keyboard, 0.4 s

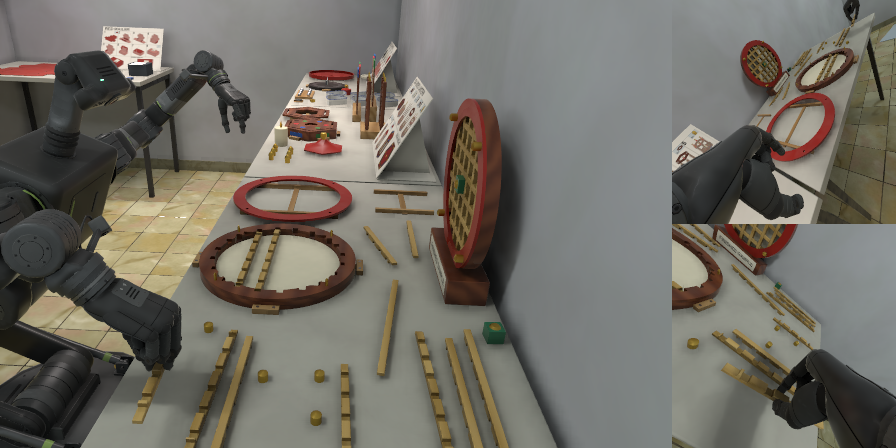R -228 477 555, 6 100 0, 100 -6 -1, 1, tips 15 34 124, 16 56 126, 6 44 67, -10 41 59, -21 40 53. L -294 393 1513, 13 98 -12, -73 17 66, 41, tips 15 -8 124, 15 -85 126, 6 -44 74, -10 -40 66, -21 -39 60. Base. Camera 547, 1 42 91, 100 -4 0

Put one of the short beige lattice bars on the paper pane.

R> d5 r9 w94 x1 middle 0 1 -3 ring -1 1 -2 little 0 1 -1
